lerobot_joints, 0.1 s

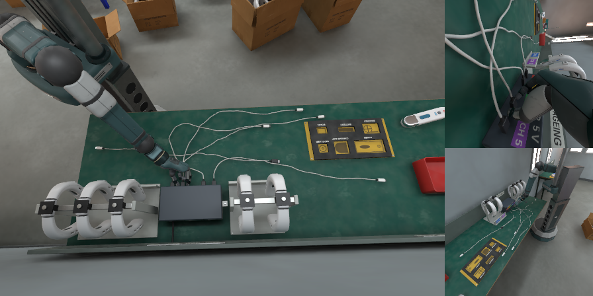R joints -85 69 95 -39 -56, 137 629 38, 54 41 -74, -59 81 2, 14, tips 15 26 124, 16 67 126, 7 44 65. Torso joints 716. Base. Camera 174 892 989, -26 -21 -94, -55 83 -3
{"j1.pos": -84.8, "j2.pos": 69.1, "j3.pos": 95.4, "j4.pos": -39.1, "j5.pos": -55.9, "grip.pos": 15, "thumb_x.pos": 15.4, "thumb_y.pos": 26.4, "thumb_z.pos": 124.4, "index_x.pos": 15.8, "index_y.pos": 67.1, "index_z.pos": 125.8, "middle_x.pos": 6.8, "middle_y.pos": 44.3, "middle_z.pos": 64.7, "t1.pos": 716.0, "forward.pos": 0.0, "left.pos": 0.0, "turn_left.pos": 0.0}

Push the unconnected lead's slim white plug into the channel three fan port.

{"j1.pos": -84.8, "j2.pos": 68.9, "j3.pos": 95.6, "j4.pos": -39.2, "j5.pos": -55.8, "grip.pos": 16, "thumb_x.pos": 15.5, "thumb_y.pos": 25.7, "thumb_z.pos": 124.4, "index_x.pos": 15.9, "index_y.pos": 68.5, "index_z.pos": 125.7, "middle_x.pos": 6.3, "middle_y.pos": 42.9, "middle_z.pos": 71.9, "t1.pos": 716.0, "forward.pos": 0.1, "left.pos": 0.0, "turn_left.pos": 0.0}
